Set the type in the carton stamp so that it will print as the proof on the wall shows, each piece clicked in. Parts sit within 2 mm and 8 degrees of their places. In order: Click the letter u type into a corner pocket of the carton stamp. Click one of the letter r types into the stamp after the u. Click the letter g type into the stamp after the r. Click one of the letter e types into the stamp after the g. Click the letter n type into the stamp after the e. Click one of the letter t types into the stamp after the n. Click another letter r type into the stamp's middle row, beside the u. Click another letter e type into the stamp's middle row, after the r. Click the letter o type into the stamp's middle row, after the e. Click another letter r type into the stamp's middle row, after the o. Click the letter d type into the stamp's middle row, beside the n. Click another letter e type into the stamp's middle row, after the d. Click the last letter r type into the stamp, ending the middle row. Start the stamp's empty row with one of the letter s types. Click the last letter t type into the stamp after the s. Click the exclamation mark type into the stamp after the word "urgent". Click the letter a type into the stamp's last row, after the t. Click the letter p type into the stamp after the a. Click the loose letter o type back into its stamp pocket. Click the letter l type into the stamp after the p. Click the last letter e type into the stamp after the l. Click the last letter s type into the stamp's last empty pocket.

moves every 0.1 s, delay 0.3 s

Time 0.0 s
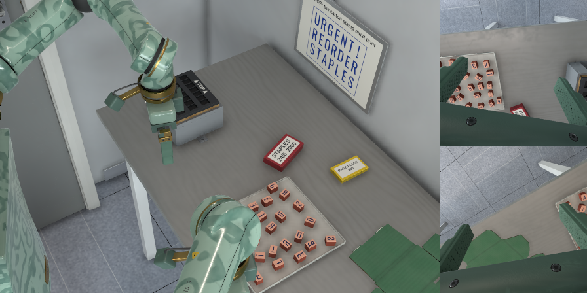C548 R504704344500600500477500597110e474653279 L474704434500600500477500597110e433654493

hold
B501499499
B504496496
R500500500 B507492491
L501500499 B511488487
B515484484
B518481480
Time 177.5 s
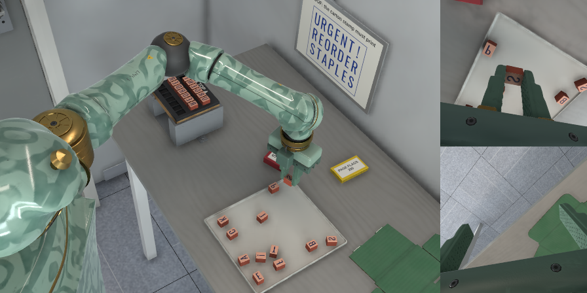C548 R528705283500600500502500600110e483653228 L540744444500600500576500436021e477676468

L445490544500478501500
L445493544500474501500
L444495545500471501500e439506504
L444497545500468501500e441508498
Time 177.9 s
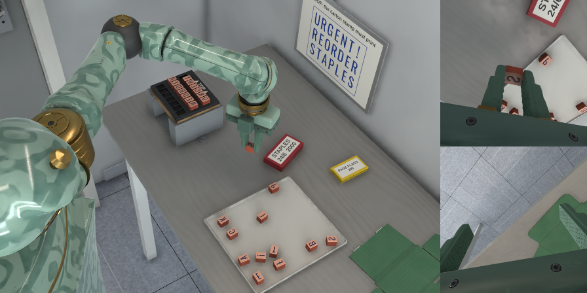C548 R528704283500600500502500600110e483653228 L518737462501600500590499456021e451674480

L445499544500465501500e446508494
L450500540500462501500
L456502535500462501500
L467504527500468501500
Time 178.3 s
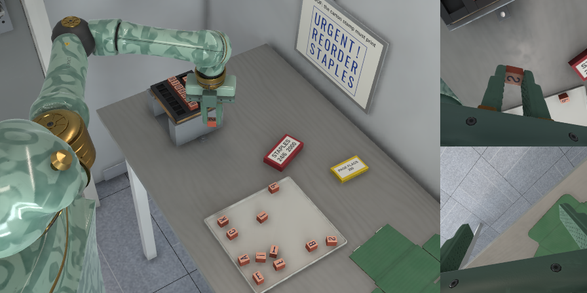C548 R528704283500600500502500600110e483653228 L494735480501600499600499499021e425676481

L478504518500477501500
L489503509500488501500
hold
hold
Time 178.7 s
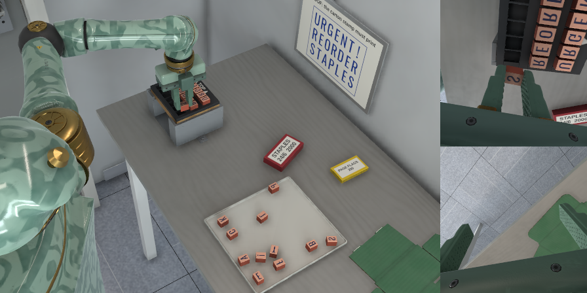C548 R528704283500600500502500600110e483653228 L478736493500600499589500546021e408677478

hold
L500506500e501504500
L501512500e501506500
L501512500
L500509500
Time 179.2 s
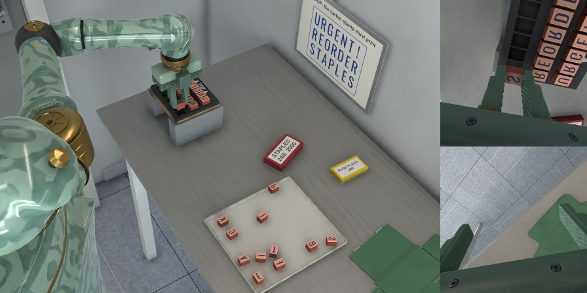C548 R528704283500600500502500600110e483652228 L476737495500600499585501552021e406676477

L499505500
hold
hold
L500506500
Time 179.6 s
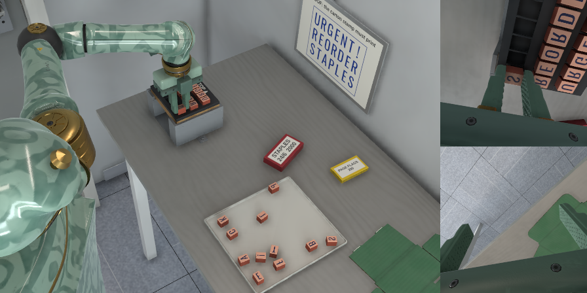C548 R528704283500600500502500600110e483653228 L476742495500600499585501552021e407678477

L499512500
L499511500
L499509500
L499506500
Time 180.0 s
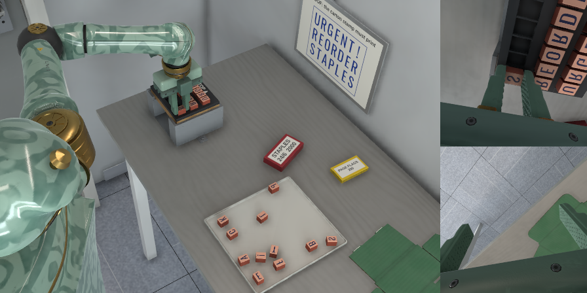C548 R528704283500600500502500600110e483653228 L476743495500600500585500552021e407678477

L499502500
L499501500
hold
hold
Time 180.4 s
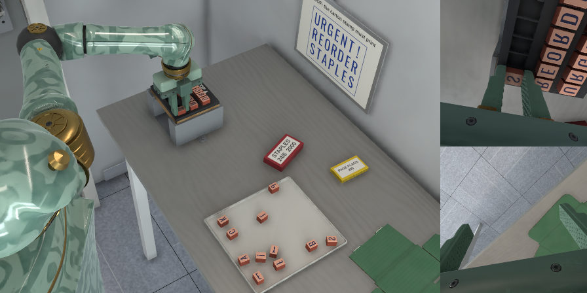C548 R528705283500600500502500600110e483653228 L476743494500600500586500552021e407678477

L499501500500500500510
L499501500500500500506
hold
hold
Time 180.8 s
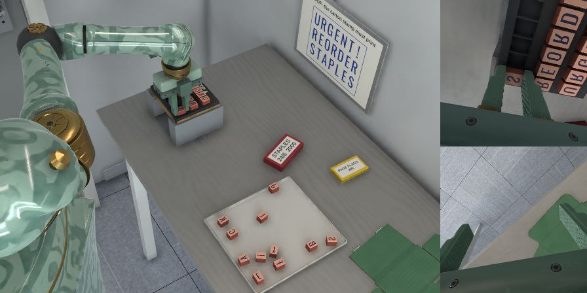C548 R528704283500600500502500600110e483653228 L476743494500600500586500552021e407678477

L500498500
L500488500
L501479497500502500500e500498500
L509482484500509500500e506498502
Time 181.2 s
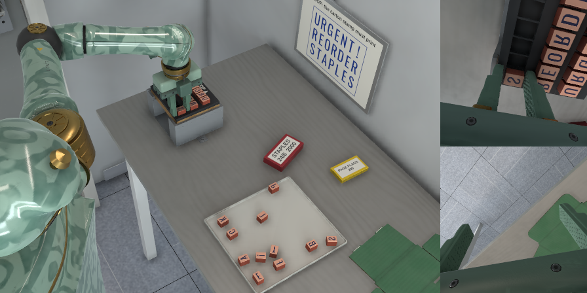C548 R528704283500600500502500600110e483653228 L476743495500600500586500552027e407678477

L519491468500518500500e513500504
L527499455500529500500e524500507
L531504448500536500500e531501508
L533505445500539500500e537499509
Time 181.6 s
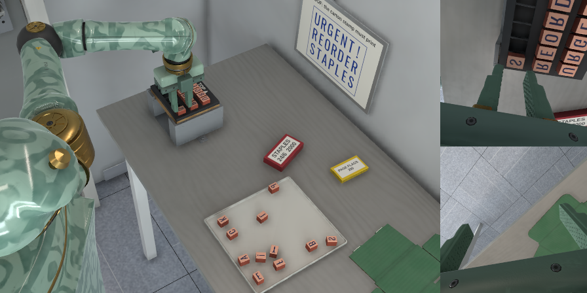C548 R528704283500600500502500600110e483653228 L479737490500600500590500544027e407677477

L532507444500540500500
L533508444500540500500
L533509444499540500500
L532510444499540500500
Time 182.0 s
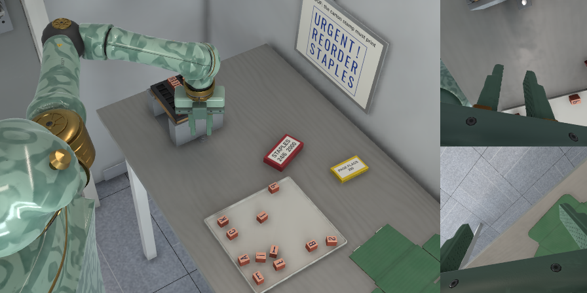C548 R528704283500600500502500600110e483653228 L492738468500600500600500493027e419677481

L533510445499540499500
L533511445499540499500
L533511445499540499500e562497480
L532512445499540499500e561500474
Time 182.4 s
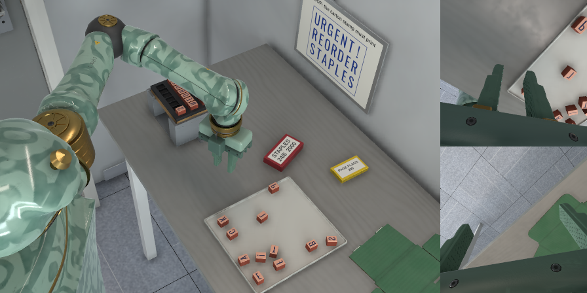C548 R528704283500600500502500600110e483653228 L507742445499600500579501439027e443675481

L533512447499540499500
L530514451499540499500
L525513457499539498500
L518513469499531498500
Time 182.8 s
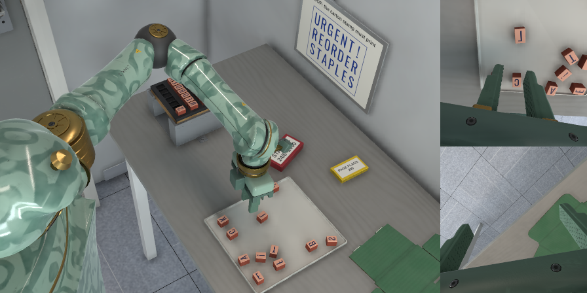C548 R528704283500600500502500600110e483653228 L522748419499600500524500403027e475675470

L511511481499522499500
L506507492500512499500
hold
L500500500
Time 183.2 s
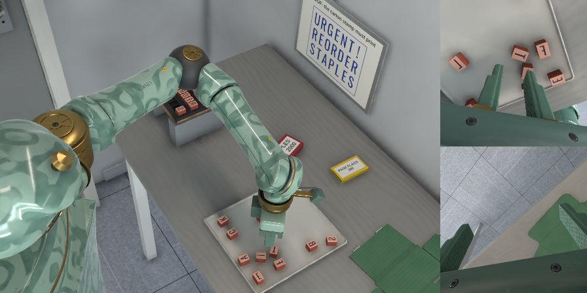C548 R528704283500600500502500600110e483653228 L530753406499600500481500402027e486679461

hold
L500501500
L503510501
L504519501
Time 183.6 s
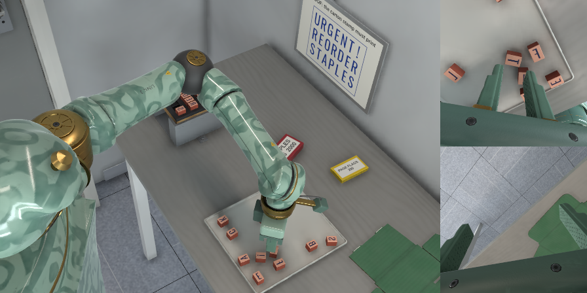C548 R528704283500600500502500600110e483653228 L531754405500600500475500403027e488680459

L503519501
L501514500
L500509500
L499506500
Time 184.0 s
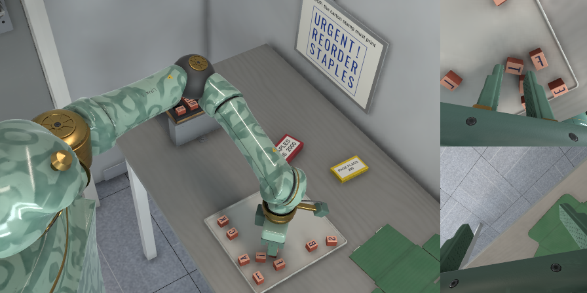C548 R528704283500600500502500600110e483653228 L532761405500600500475500403027e489683458

hold
hold
hold
L500499500500500500473
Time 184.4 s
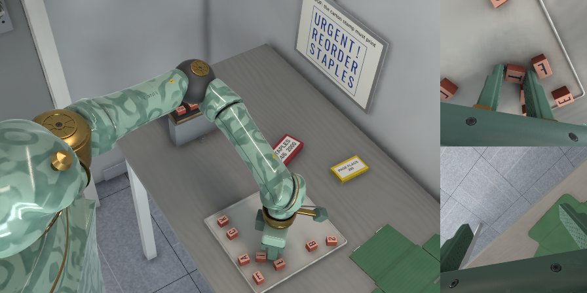C548 R528704283500600500502500600110e483653228 L532764405500600500475500403027e489685458

hold
hold
hold
hold
hold
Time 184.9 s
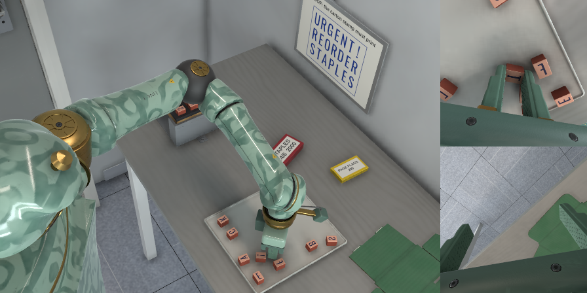C548 R528704283500600500502500600110e483653228 L532763405500600500475500403021e489685458

L500498501
L500497502
L502497504
L504499505
L503501504
L501502503
L500502501
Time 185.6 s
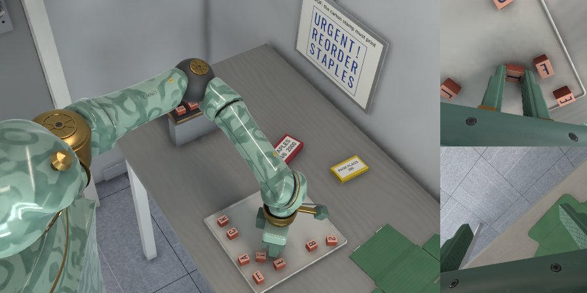C548 R528704283500600500502500600110e483653228 L533763406500600500475500403021e488685458

hold
hold
hold
L499499500500500500510
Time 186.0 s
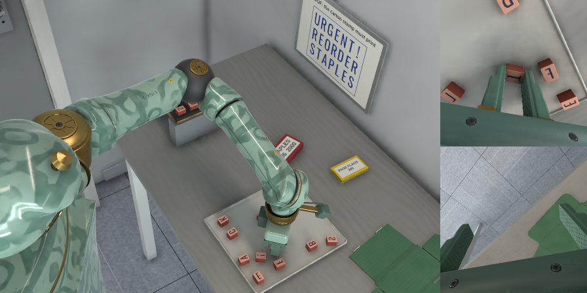C548 R528704283500600500502500600110e483653228 L534764407500600500475500403021e488685458

L499499500500500500506
hold
hold
L500493500
L500482500
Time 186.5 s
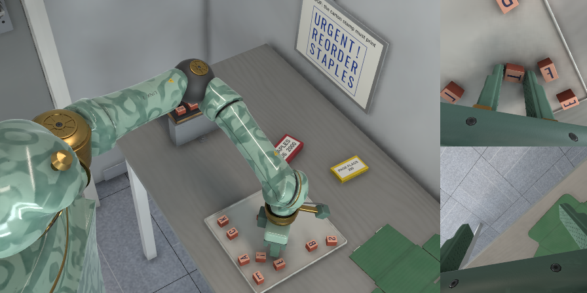C548 R528704283500600500502500600110e483653228 L534763407500600500475500403027e488685458

L499477500e498485504
L497480500
L497487500
hold
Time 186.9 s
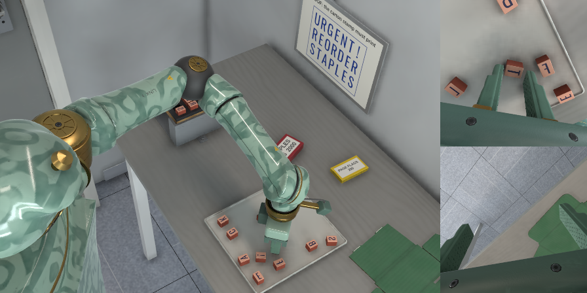C548 R528704283500600500502500600110e483653228 L534759407500600500475500403027e488683459

hold
hold
L503509499
L505519499
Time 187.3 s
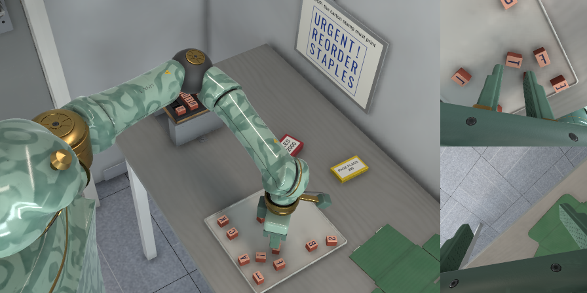C548 R528704283500600500502500600110e483653228 L533754407500600500475500403027e487680460

L504520500
L501514500
L500509500
L499505500
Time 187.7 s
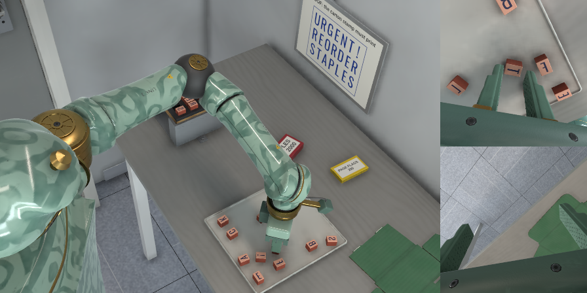C548 R528704283500600500502500600110e483653228 L535760407499600500475500403027e489682458

L500502500
hold
L500500500
L499500500500500500473
